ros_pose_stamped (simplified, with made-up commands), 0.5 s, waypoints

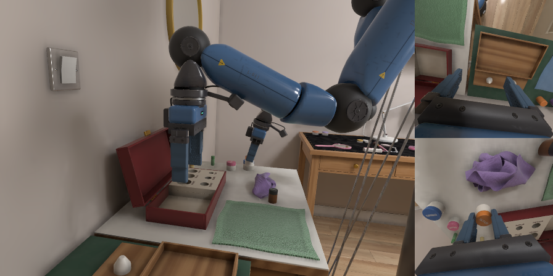R 437 -201 106, 25 0 -97, 0 100 0, 34. L 531 353 233, 0 0 -100, 0 100 0, 94. Base. Camera 388 846 404, 21 -96 -21, -98 -22 3
right_pose: {position: {x: 0.4372, y: -0.2009, z: 0.1057}, orientation: {x: -0.003, y: 0.992, z: 0.000, w: 0.126}}
right_gripper: {position: 0.0341}
left_pose: {position: {x: 0.5314, y: 0.3525, z: 0.2326}, orientation: {x: 0.000, y: -1.000, z: 0.000, w: 0.000}}
left_gripper: {position: 0.0940}
base: {forward: 0.0000, left: 0.0000, turn_left: 0.000}

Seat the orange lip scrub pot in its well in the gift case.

right_pose: {position: {x: 0.6152, y: -0.1512, z: 0.1076}, orientation: {x: -0.003, y: 0.992, z: 0.001, w: 0.128}}
right_gripper: {position: 0.0304}
left_pose: {position: {x: 0.5307, y: 0.3526, z: 0.2329}, orientation: {x: 0.000, y: -1.000, z: 0.000, w: 0.000}}
base: {forward: -0.0002, left: 0.0000, turn_left: 0.000}
